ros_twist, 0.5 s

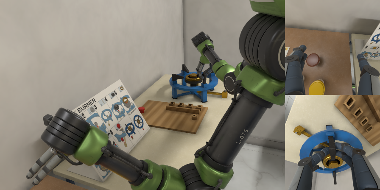R 473 -645 169, 21 -9 -97, 68 73 8, 8, tips 0 -13 145, 12 12 146, -12 12 146. L 591 399 287, 67 0 -74, 0 -100 0, 126, tips 0 75 145, 12 -74 147, -12 -74 147. Base. Camera 75 784 719, 46 -79 -41, -88 -47 -8

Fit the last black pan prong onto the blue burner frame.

right_twist: {linear: {x: -0.001, y: -0.001, z: -0.024}, angular: {x: 0.00, y: 0.00, z: 0.00}}
right_gripper: {position: 0.000}
right_thumb: {thumb_x: 0.000, thumb_y: 0.000, thumb_z: 0.000}
right_index: {index_x: 0.000, index_y: 0.000, index_z: 0.000}
right_middle: {middle_x: 0.000, middle_y: 0.000, middle_z: 0.000}
left_twist: {linear: {x: 0.000, y: 0.000, z: 0.000}, angular: {x: 0.00, y: 0.00, z: 0.00}}
left_gripper: {position: 0.126}
left_thumb: {thumb_x: 0.000, thumb_y: 0.000, thumb_z: 0.000}
left_index: {index_x: 0.000, index_y: 0.000, index_z: 0.000}
left_middle: {middle_x: 0.000, middle_y: 0.000, middle_z: 0.000}
cmd_vel: {linear: {x: 0.000, y: 0.000}, angular: {z: 0.000}}
